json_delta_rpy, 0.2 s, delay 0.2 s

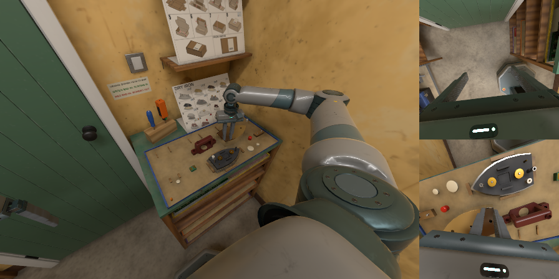R 537 -449 82, -1 1 -100, 43 91 1, 25. L 496 344 143, 0 0 -100, 0 -100 0, 128. Base. Head -34 44. Camera 122 -47 622, 59 -40 -70, -56 -83 0

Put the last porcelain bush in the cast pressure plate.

{"right": {"position": {"x": 20.7, "y": -53.5, "z": -0.1}, "rotation": {"roll": 0.0, "pitch": 0.0, "yaw": -13.1}}}
